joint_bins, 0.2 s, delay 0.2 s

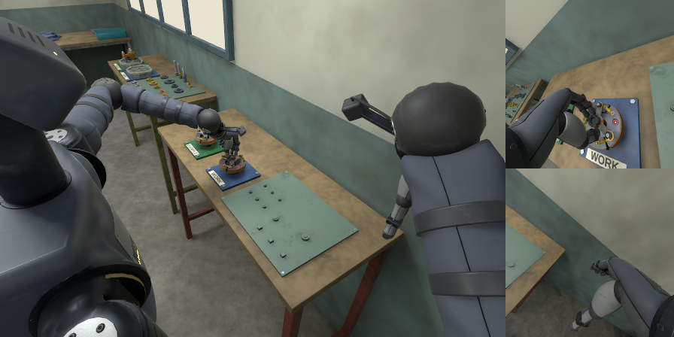R joints 100 60 -62 111 -101 98 -133, 505 -275 356, 0 0 -100, 100 0 0, 96, tips 15 -12 123, 21 106 124, 4 106 125, -13 107 122, -28 104 102. L joints 96 67 -110 109 48 -70 89, 552 387 85, 2 1 -100, -82 -57 -3, 30, tips 15 -24 124, 23 -70 125, 6 -69 125, -10 -40 66, -21 -39 60. Torso joints 703. Base. Camera 130 -389 672, 45 67 -60, 83 -56 0

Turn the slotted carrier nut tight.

130 127 128 126 129 129 127 255 128 128 128 128 128 128 128 128 128 128 128 128 128 128 128 127 102 130 95 162 87 188 81 128 128 128 128 128 128 128 128 128 128 128 128 128 128 128 125 128 128 128
